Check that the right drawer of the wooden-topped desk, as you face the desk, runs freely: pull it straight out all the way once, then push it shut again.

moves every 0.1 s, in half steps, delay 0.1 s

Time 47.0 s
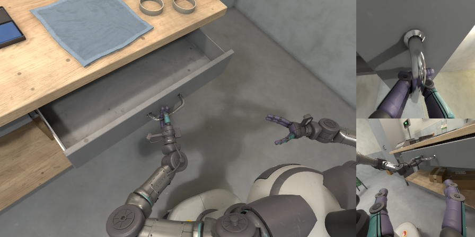C560 R605652329401511499501518598083t500450596i508549597m492549597e694631303 L519659340476482595514402485000t500482584i508519586m492518586e499651255

L574502417517502515500m500508492
L573504418517502515500e519532472
L571504422515502514500
L564504429513502513500
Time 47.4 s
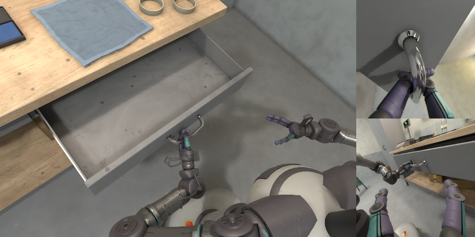C560 R605652329401511499501518598083t500450596i508549597m492549597e694631303 L534658323480468593524407473000t500482584i508519585m492519586e502656249

L556506436514500511500
L549506443513500510500
L545506450511500509500
L537508459509502508500
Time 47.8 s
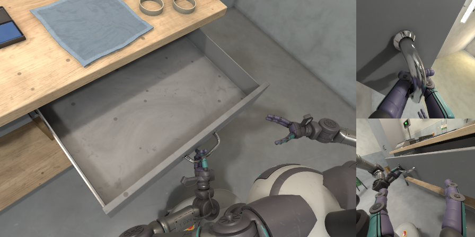C560 R605652329401511499501518598083t500450596i508549597m492549597e694631303 L546657309483459589531412465000t500482584i508519585m492519586e506661245

L530508467507502507500
L523508474506500506500
L518508478504500505500t500489488
L520510475
